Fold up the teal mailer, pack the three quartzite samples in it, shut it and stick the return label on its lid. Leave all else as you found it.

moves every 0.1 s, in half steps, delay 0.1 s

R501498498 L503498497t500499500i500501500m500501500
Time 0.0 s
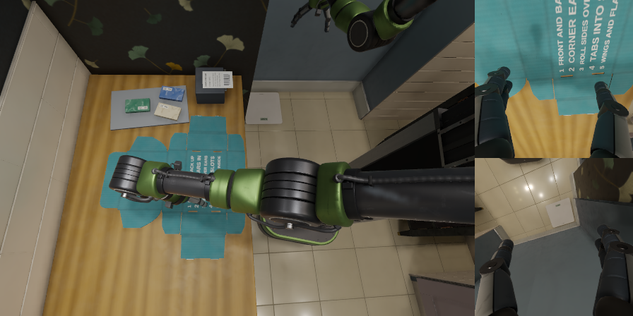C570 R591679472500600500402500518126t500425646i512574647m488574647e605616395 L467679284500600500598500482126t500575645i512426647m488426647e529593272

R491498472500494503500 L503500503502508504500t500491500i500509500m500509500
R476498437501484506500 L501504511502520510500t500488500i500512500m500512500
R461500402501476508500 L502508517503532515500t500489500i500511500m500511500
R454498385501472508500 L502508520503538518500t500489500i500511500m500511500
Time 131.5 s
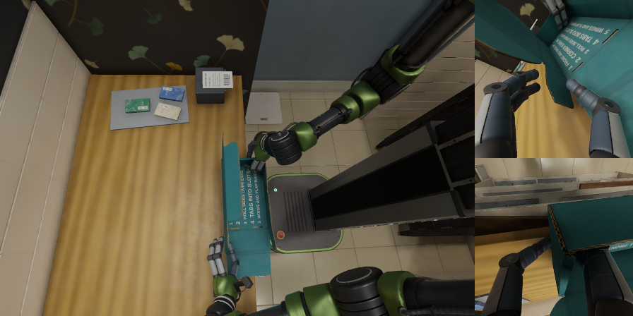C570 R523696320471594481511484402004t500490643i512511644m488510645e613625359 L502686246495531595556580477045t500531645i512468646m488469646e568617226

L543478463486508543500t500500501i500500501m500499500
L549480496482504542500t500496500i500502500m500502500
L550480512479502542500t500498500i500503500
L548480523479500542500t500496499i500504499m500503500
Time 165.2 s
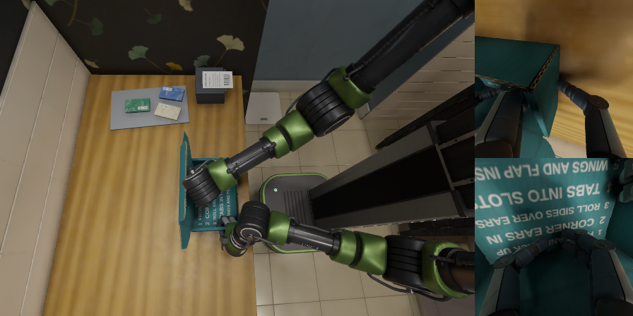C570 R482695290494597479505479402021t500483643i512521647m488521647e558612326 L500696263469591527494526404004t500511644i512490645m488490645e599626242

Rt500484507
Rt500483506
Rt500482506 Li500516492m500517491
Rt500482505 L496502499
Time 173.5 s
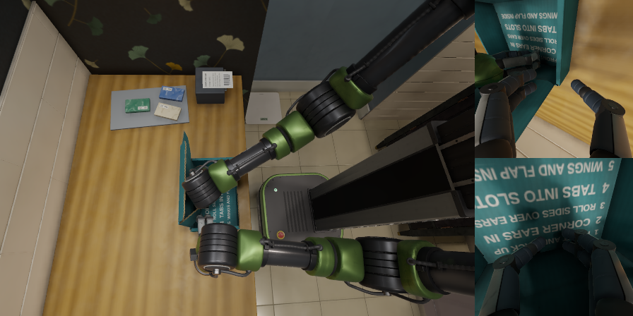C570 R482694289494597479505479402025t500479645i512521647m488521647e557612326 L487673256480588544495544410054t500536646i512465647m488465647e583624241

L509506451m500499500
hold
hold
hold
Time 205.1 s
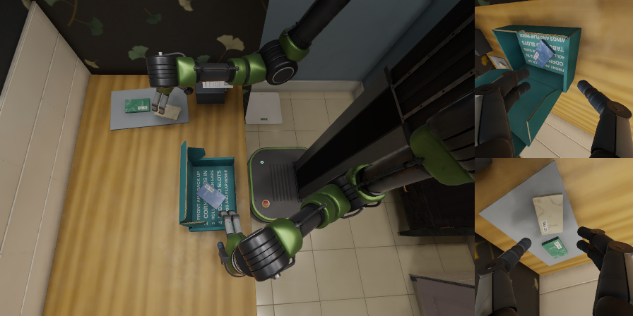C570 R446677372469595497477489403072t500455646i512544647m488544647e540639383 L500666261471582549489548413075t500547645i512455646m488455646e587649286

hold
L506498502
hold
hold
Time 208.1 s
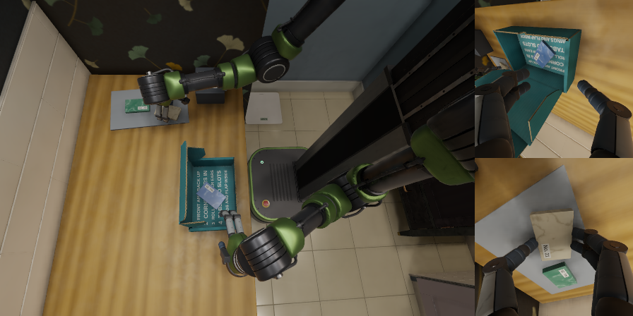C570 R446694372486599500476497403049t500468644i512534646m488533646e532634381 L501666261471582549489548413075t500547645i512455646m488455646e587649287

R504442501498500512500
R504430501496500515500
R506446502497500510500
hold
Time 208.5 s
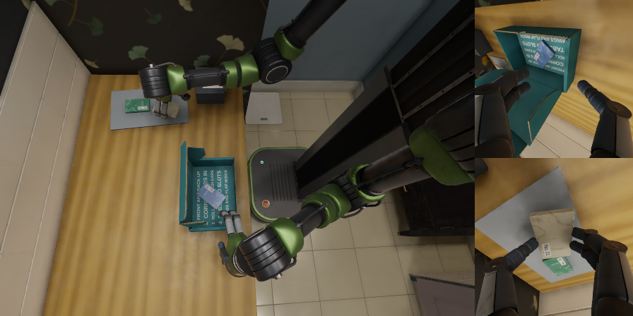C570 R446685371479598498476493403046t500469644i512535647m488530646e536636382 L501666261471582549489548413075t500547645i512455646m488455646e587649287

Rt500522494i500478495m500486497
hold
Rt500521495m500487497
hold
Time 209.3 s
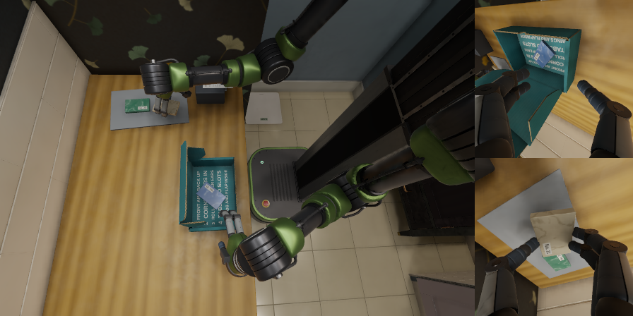C570 R447682371480598497484494402046t500469644i512535647m488530646e537637382 L501666261471582549489548413075t500547645i512455646m488455646e587649287

R524448486504454495500
R524446486504452495500
R526448487504452495500
R531450487504452495500t500518495i500480495m500488497
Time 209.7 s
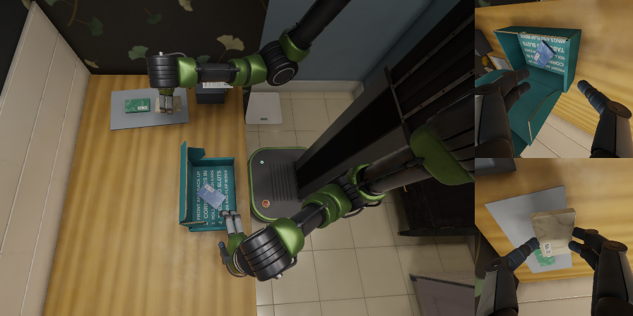C570 R452672368485599494515497401046t500469644i512535647m488530646e541639382 L501666261471582549489548413075t500547645i512455646m488455646e587649287

R541454482504454495500
R569468466503456497500
R599484451501456498500
R621494443501458498500
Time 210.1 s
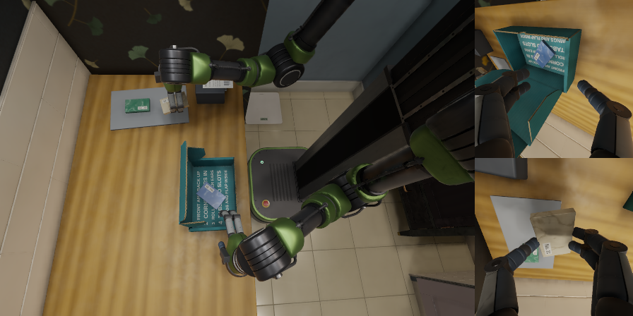C570 R464668362488599492540498408046t500469644i512535647m488530646e550642383 L501666261471582549489548413075t500547645i512455646m488455646e587649287

R628498441500458500500
R630498441500458500500
R630500441498458499500 L502498501
R629500440498458499500
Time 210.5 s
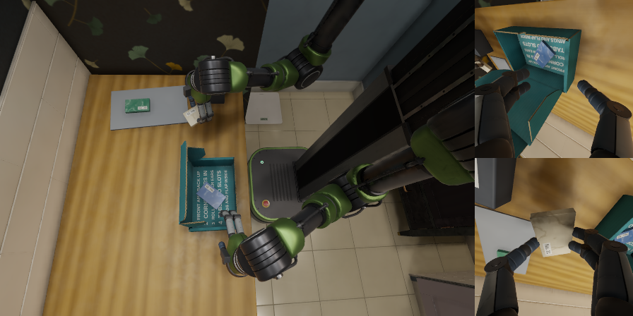C570 R483668353489599490559498419046t500469644i512535647m488530646e566647387 L501666261471582549489548413075t500547645i512455646m488455646e587649287

R621500436498458499500
R594500416498466499500
R562502395498476499500
R532502374498484499500
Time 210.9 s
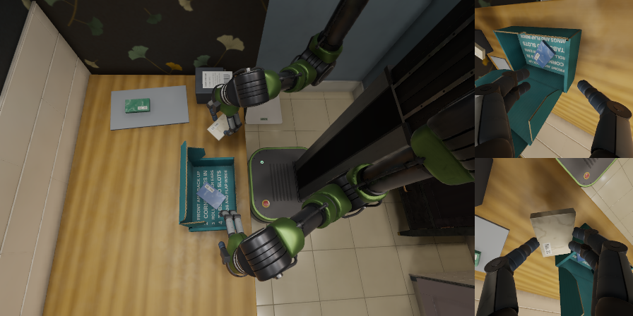C570 R500668340492599488574498433046t500469644i512535647m488530646e574648389 L501666261471582549489548413075t500547645i512455646m488455646e587649287

R517504362501488498500
R508502357500488500500
R504504359498490499500
R483512368498490499500
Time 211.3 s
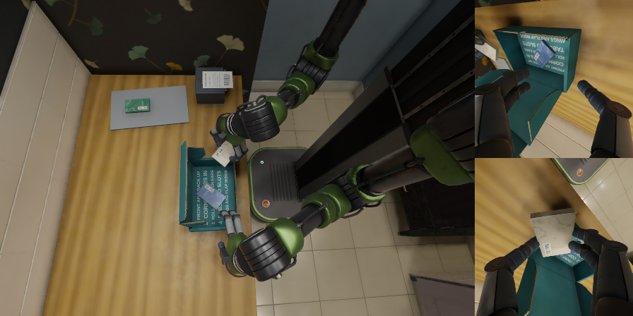C570 R502669316493599488579498439046t500469644i512535647m488530646e567646377 L501666260471582549489548413075t500547645i512455646m488455646e587649287

R460524378498492499500
R443540392497492500500
R441556408
R452584435497496500500
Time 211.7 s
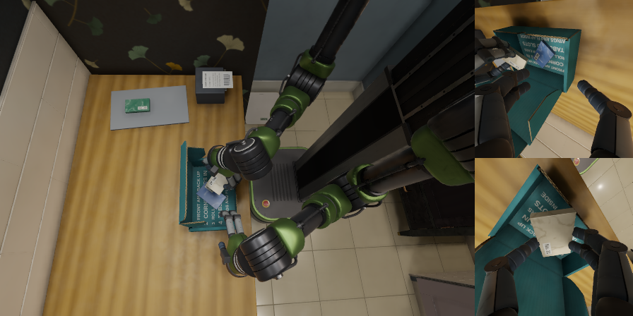C570 R495675296494599488582498442046t500469644i512535647m488530646e559640363 L501666260471582549489548413075t500547645i512455646m488455646e587649287

R468604464
R484592487
R494562498497500500500
R500532503
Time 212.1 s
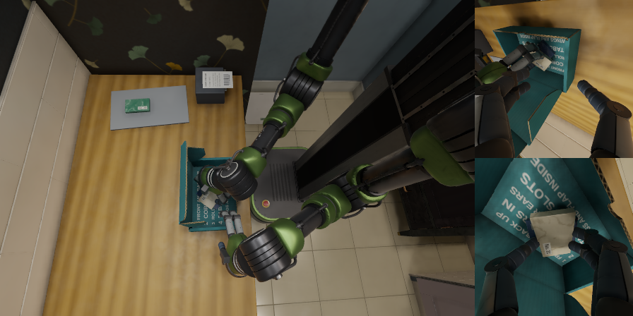C570 R490690291495599487582497443047t500469644i512535647m488530646e556638360 L501666260471582549489548413075t500547645i512455646m488455646e587649287

R500518503t500514497i500484497m500491499
Rt500503500i500499501m500497500
R502516504t500499500i500504501m500499500
Rt500498500i500506501m500501500
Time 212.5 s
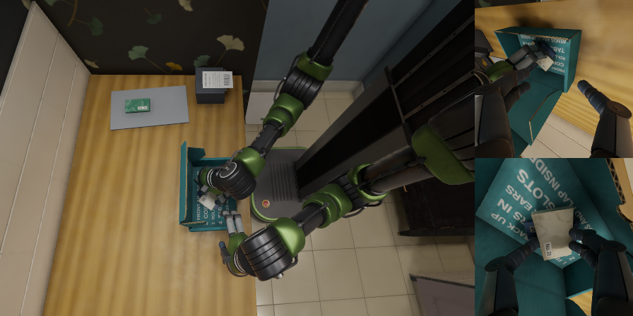C570 R490691291495599486582496443045t500469645i512531645m488531646e556638360 L501666261471582549489548413075t500547645i512455646m488455646e587649287

Rt500498500i500507502m500502500
hold
Rt500499500i500508503m500502500
Ri500509503
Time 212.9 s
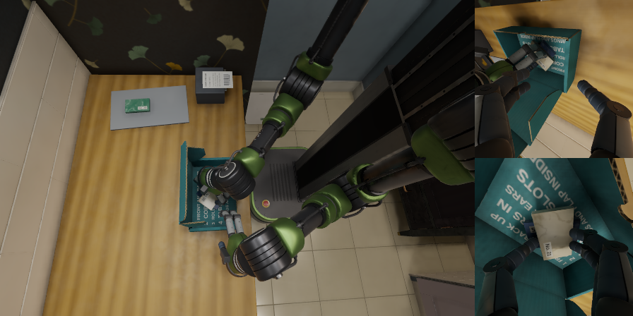C570 R490691291496599486582496443048t500467645i512532644m488532646e556638360 L501666261471582549489548413075t500547645i512455646m488455646e587649287

Rt500497500i500513503m500504500
Rt500497500i500515503
Ri500515503
Ri500506501
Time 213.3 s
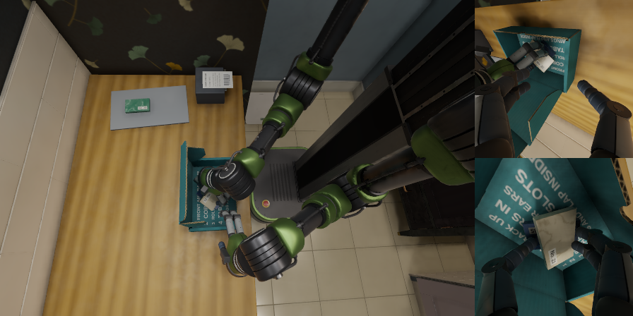C570 R490692291495599486582496443058t500464644i512545647m488534645e556638360 L501666260471582549489548413075t500547645i512455646m488455646e587649287

Rt500496500i500497499m500505501
Rt500496501i500493499m500507502
Rt500496501m500508502
Rm500503501
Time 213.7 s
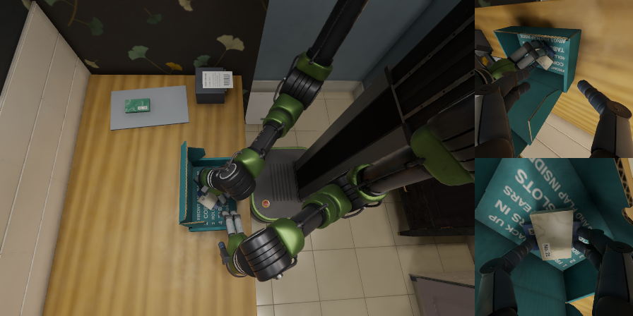C570 R490692291495599486582497443062t500462645i512541647m488541647e556638360 L501666260471582549489548413075t500547645i512455646m488455646e587649287

Rt500497501m500499500
Rt500496501
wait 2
R501492506t500496500
R501474506t500495500
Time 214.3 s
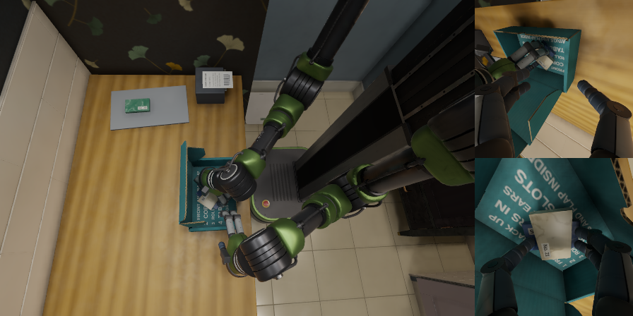C570 R491692291494599487582497443064t500459646i512540647m488540647e556638360 L501666260471582549489548413075t500547645i512455646m488455646e587649287

R505436509t500497500
R514404514t500501500
R531400538502502501500
R548416562502504501500t500502500
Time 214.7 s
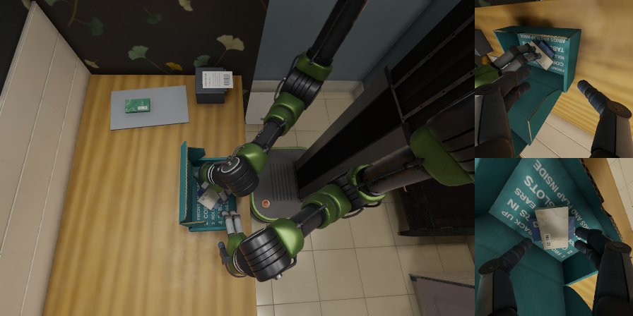C570 R493677295494599487582497443065t500458646i512540647m488540647e557639361 L501666260471582549489548413075t500547645i512455646m488455646e587649287

R563444587502506501500
R566466605500506500500m500501500
R545482622501508498500
R519490632501508498500t500499500i500501500
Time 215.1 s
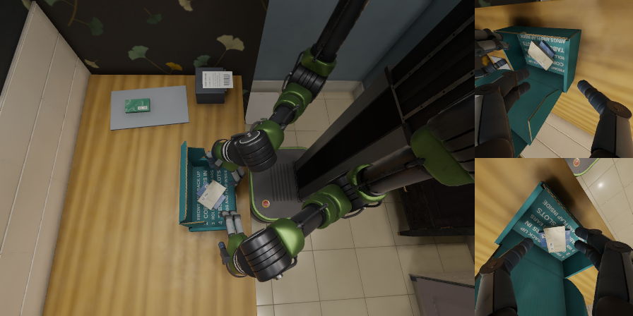C570 R502671312493599487580498439065t500458646i512540647m488540647e565645374 L501666261471582549489548413075t500547645i512455646m488455646e587649287

R498492635501508498500
R492494637500510500500m500501500
R489494638500510500500
R484496634502510501500t500499500i500501500m500502500
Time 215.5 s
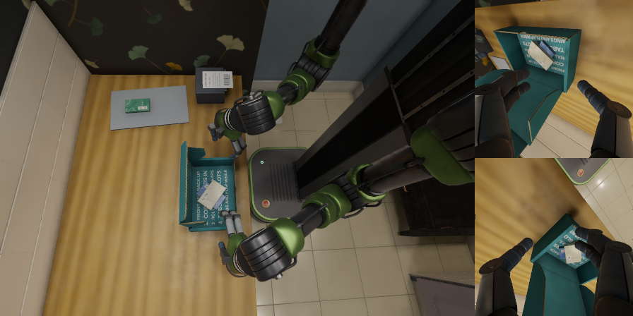C570 R500671332493599487577497436066t500458646i512541647m488541647e572648387 L501666261471582549489548413075t500547645i512455646m488455646e587649287

R463496622502514501500
R438496605502520501500t500499500i500502500
R413496589502524501500t500499500
R396496578503528500500t500498500m500501500
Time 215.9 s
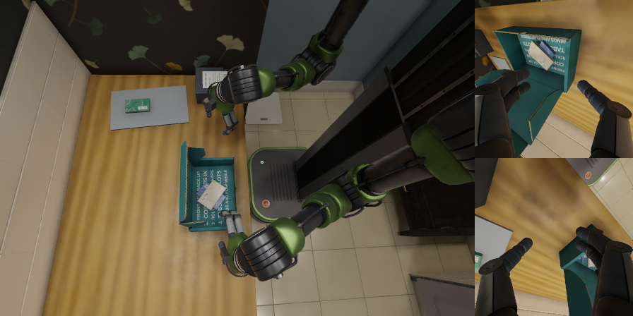C570 R491670351492599488570497428068t500457646i512542647m488542647e573648391 L501666261471582549489548413075t500547645i512455646m488455646e587649287

R388498574503528500500i500501500
R387496573502530501500i500501500m500502500
R388496574502530501500
R387496573500530503500i500501500m500501500
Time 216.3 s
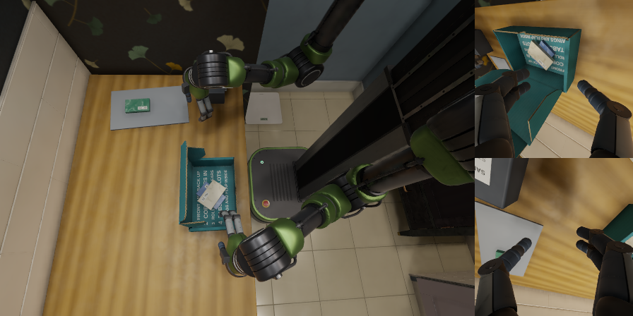C570 R471670363490599490557497418071t500455646i512543647m488544647e560646387 L501666261471582549489548413075t500547645i512455646m488455646e587649287

R386502564500530503500
R380508552499530504500
R376514538498532506500
R374518529498534506500
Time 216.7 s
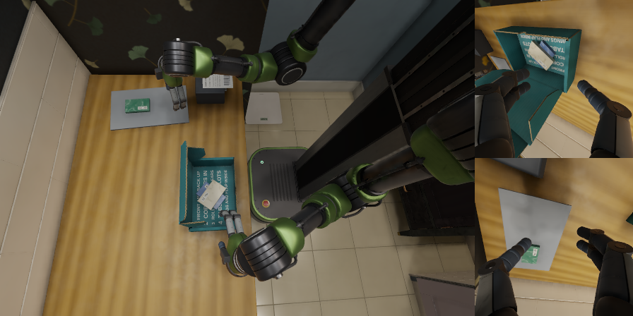C570 R448672373487599491539497408071t500455646i512544647m488544647e544641385 L501666261471582549489548413075t500547645i512455646m488455646e587649287

R373522523497534507500
R373524520497534507500
R371524519497534507500
R377522518497532507500
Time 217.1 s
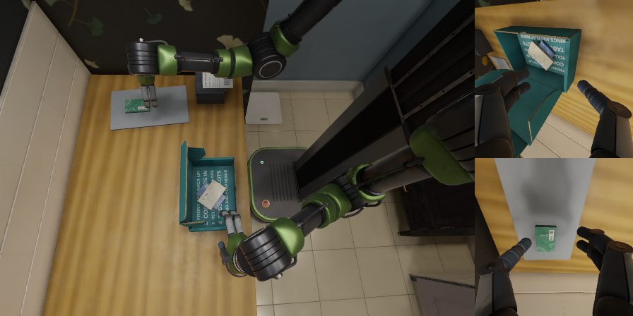C570 R425676376482598493520496402071t500455646i512544647m488544647e526630383 L501666261471582549489548413075t500547645i512455646m488455646e587649287

R415514513496522505500
hold
hold
R500498500
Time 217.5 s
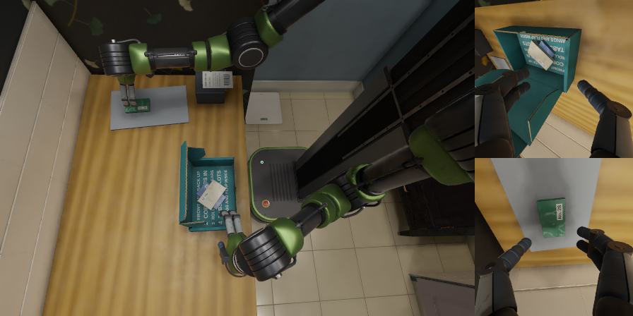C570 R417677378481598493513495401071t500455646i512544647m488544647e515621382 L501666261471582549489548413075t500547645i512455646m488455646e588649287

hold
hold
hold
R503534500m500499500
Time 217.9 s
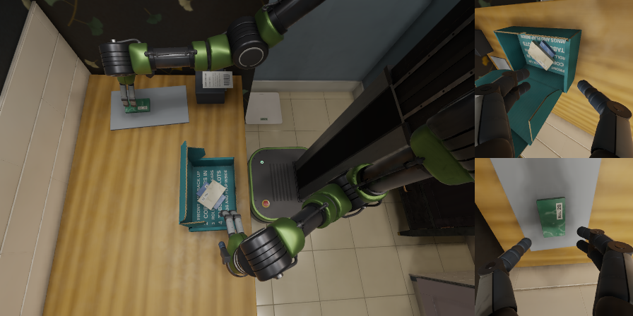C570 R417678377480598493513495401071t500455646i512544647m488544647e515621382 L501666261471582549489548413075t500547645i512455646m488455646e587649287

R503568500t500503500i500497500m500497500
R504588501t500505500i500496500m500496500
R503582500t500503500i500497500
R503560500t500505500i500496500m500496500
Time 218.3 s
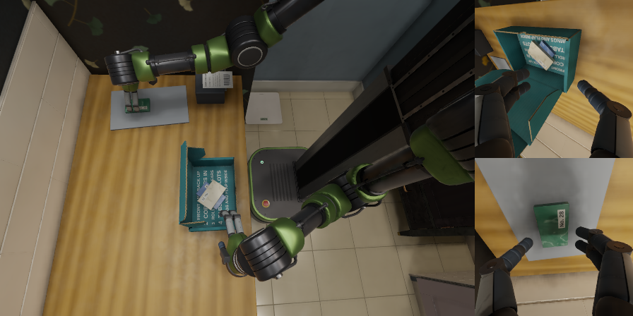C570 R417692377481598493513495401064t500459646i512540647m488540647e514619382 L501666261471582549489548413075t500547645i512455646m488455646e587649287

R503536500t500511498i500491499m500491499
R503518503t500500499i500499500m500499500
R504508501t500497500i500502500m500502500
Rt500494501i500504500
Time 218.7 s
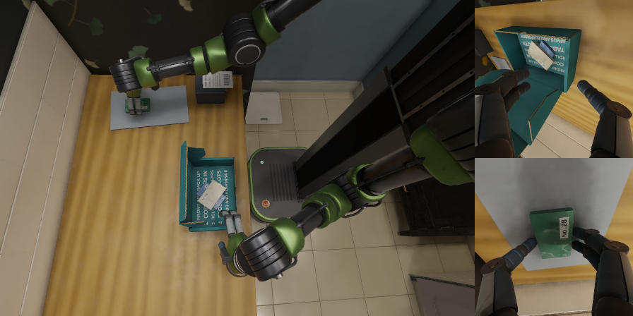C570 R417694377480598493513496401057t500463644i512537646m488538647e512618381 L501666261471582549489548413075t500547645i512455646m488455646e588649287

hold
Rt500494501
Rt500496501i500499500m500499500
Ri500498500
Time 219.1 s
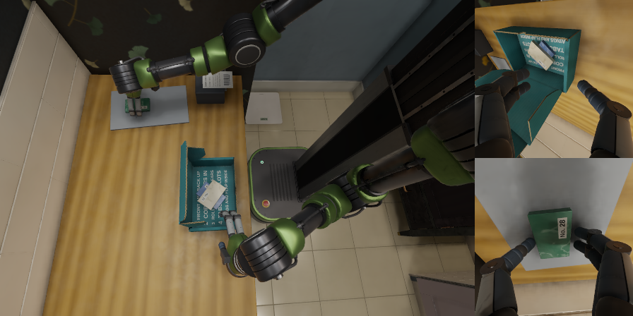C570 R417694377480598494513496401059t500462645i512539646m488538646e512618381 L501666260471582549489548413075t500547645i512455646m488455646e587649287

Rt500500501i500499500
Rt500510499i500493499m500493499
Rt500519496i500486498m500486498
Rt500522494i500483497m500483497
Rt500521495i500483497m500484497
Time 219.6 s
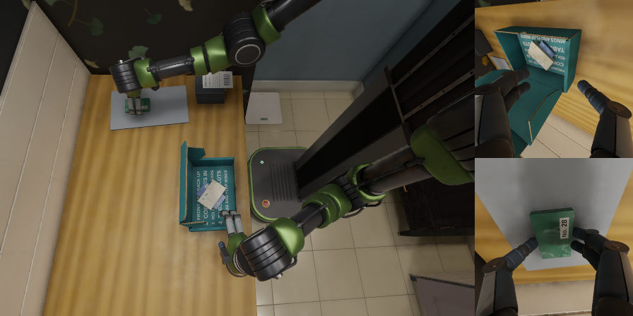C570 R417694378480598493513496401049t500468644i512535646m488534646e512618381 L501666261471582549489548413075t500547645i512455646m488455646e587649287

Rt500515497i500486498m500487498
Rt500514497i500487498m500488498
R506506499500500500500t500517497i500485498m500486498
Rt500521495i500482497m500483497
Rt500522494
R504506501t500524493i500480496m500481496
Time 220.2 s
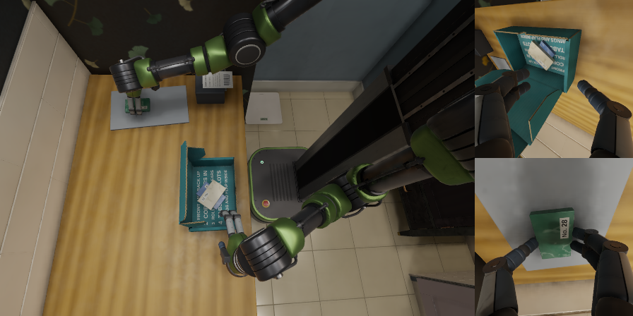C570 R417694377479598493512495401048t500468644i512534646m488533646e513618381 L501666261471582549489548413075t500547645i512455646m488455646e587649287

hold
R504500501
R504488501
R504458501
R504432501
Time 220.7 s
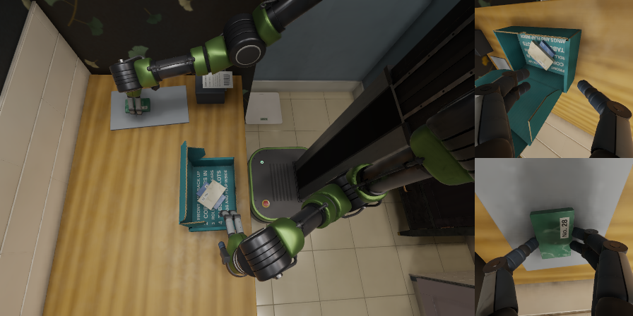C570 R417692377480598493513495401046t500469644i512535647m488530646e513619382 L501666261471582549489548413075t500547645i512455646m488455646e587649287

R504436501i500477495m500485497
hold
R504484501t500521494
hold
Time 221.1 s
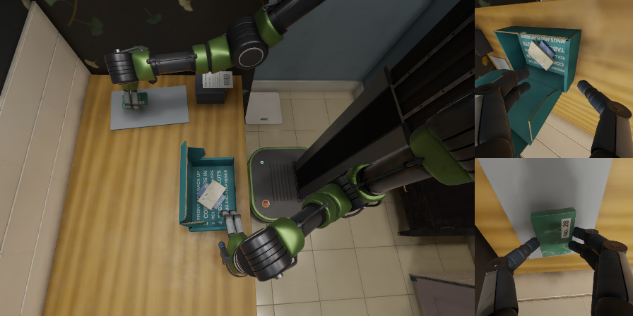C570 R417685377480598493513495401046t500470644i512535647m488530646e515621382 L501666261471582549489548413075t500547645i512455646m488455646e588649287

hold
Rt500520495i500478495m500486497
R523486498500494500500
R562466494503482497500
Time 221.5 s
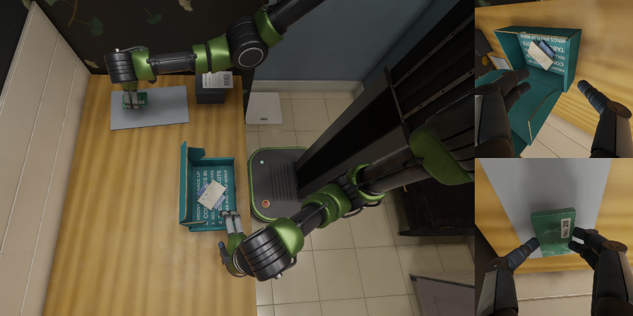C570 R418684377480598493513495401046t500469644i512535647m488530646e516622382 L501666261471582549489548413075t500547645i512455646m488455646e587649287

R596448490504470495500
R617438489505464494500
R624434487503462493500t500519495i500479495m500488497
R625434486503462493500
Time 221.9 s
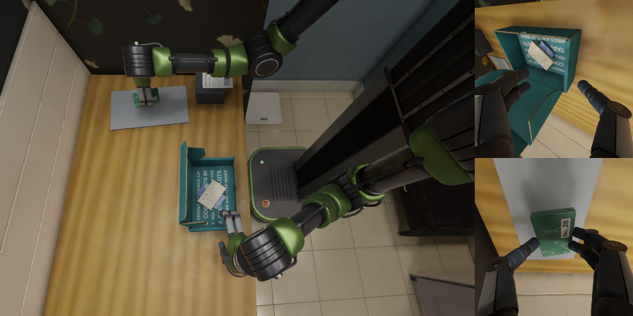C570 R438674375485599492534497406046t500469644i512535647m488530646e532634384 L501666261471582549489548413075t500547645i512455646m488455646e588649287

R623446479503462493500
R623464463504466495500
R623480447503470497500
R623490437501474498500
